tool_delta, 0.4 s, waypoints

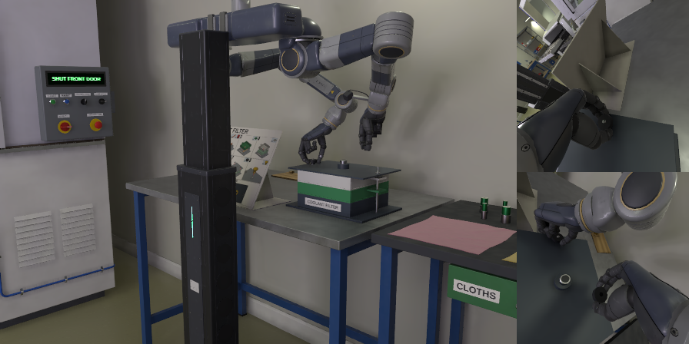R 363 192 1591, 0 100 0, -2 0 100, 23, tips 15 25 125, 24 64 126, 6 64 125, -10 43 56, -22 42 51. L 193 254 1693, 0 100 0, 99 0 -12, 23, tips 15 -27 124, 23 -66 125, 5 -63 125, -10 -43 56, -22 -41 51. Base. Camera 1270, 0 17 99, 100 1 0

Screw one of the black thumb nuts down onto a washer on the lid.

R500501500500500501484t502516496i498489497m500497499r500499501l501500501 L502501500500500500510t501507500i500493500m500492500r500500501l500500500 B500500500
